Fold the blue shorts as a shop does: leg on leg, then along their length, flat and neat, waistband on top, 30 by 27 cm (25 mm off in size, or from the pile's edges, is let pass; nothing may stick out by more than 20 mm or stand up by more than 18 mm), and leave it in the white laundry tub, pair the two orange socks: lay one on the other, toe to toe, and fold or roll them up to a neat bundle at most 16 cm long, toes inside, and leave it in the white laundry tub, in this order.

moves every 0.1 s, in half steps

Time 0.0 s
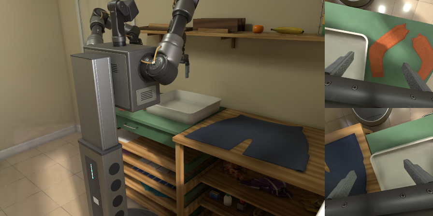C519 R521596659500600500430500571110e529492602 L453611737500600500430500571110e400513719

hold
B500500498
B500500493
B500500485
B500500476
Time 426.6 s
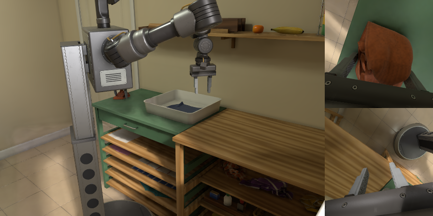C519 R542595568500600500401500488048e536506510 L409674816507599511586500450095e394596744

L500500500500500500497
hold
hold
hold
L500498500502500501497
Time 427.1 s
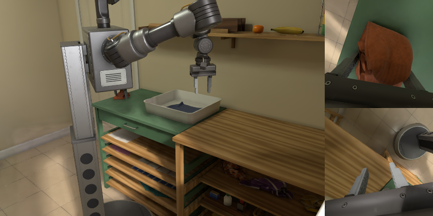C519 R542595568500600500401500488048e536506510 L409674816507599511586500450089e394596744

hold
L501500498500500500497
hold
L500500500501500498497
hold
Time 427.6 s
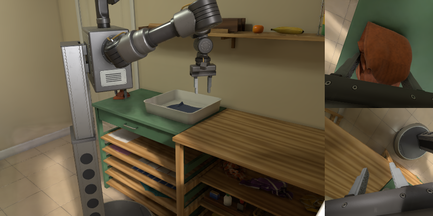C519 R543595568500600500401500488048e536506510 L409674816507599512586500450083e394596743

L498500499500500500497
hold
hold
hold
L503500499500500500497
hold
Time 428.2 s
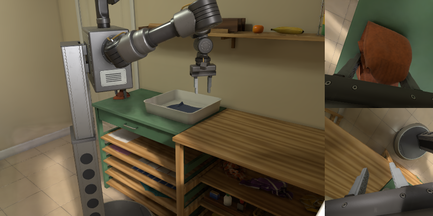C519 R542595568500600500401500488048e536506510 L409674816507599512586500450077e394596743

L501500498500500500497
hold
L500500500500500500497
hold
L500498500500500500497
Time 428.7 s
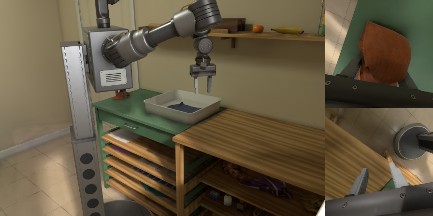C519 R542595568500600500401500488048e536506510 L409674816506599512586500450071e394597743

hold
hold
hold
L500500500500500500497
hold
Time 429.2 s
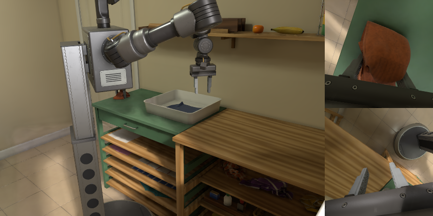C519 R542595568500600500401500488048e536506510 L409674816506599512586500450065e394597743

L500500500500500500497
hold
L500500500500500500497
hold
hold
hold
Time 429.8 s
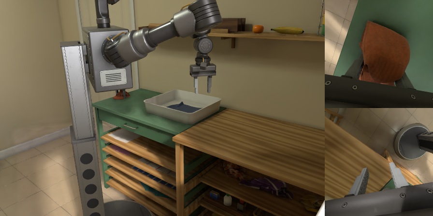C519 R542595568500600500401500488048e536506510 L409674816506599512586500450060e394596743

L501500498500500500497
hold
L501500498500500500497
hold
L500500500500500500497
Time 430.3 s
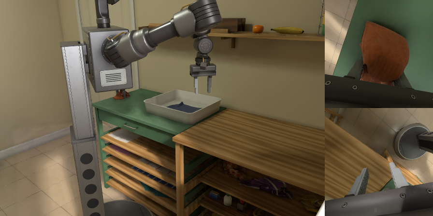C519 R542595568500600500401500488048e536506510 L410674815506599512586501450051e394597743

hold
hold
hold
L500500500500500500497
hold
L500500500500500500497
